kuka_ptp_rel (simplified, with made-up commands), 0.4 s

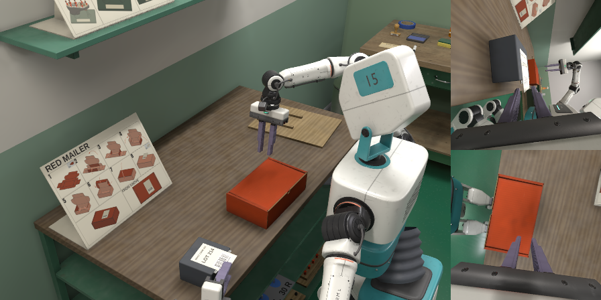R joints 138 18 -124 84 -38 78 137, 464 -68 161, -1 14 -99, 100 2 -1, 27. L joints 143 123 -127 88 143 -101 -173, 301 426 79, 31 -93 -20, 7 -19 98, 30. Torso joints 198. Base. Camera -224 1209 1106, 47 -69 -55, -83 -56 0

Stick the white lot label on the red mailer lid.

R: PTP_REL {A1 -0.04, A2 -0.07, A3 0.00, A4 -0.08, A5 0.01, A6 0.02, A7 -0.01}
L: PTP_REL {A1 0.03, A2 -0.09, A3 -0.14, A4 -0.15, A5 0.06, A6 -0.03, A7 -0.06}
L: GRIP(3.4)
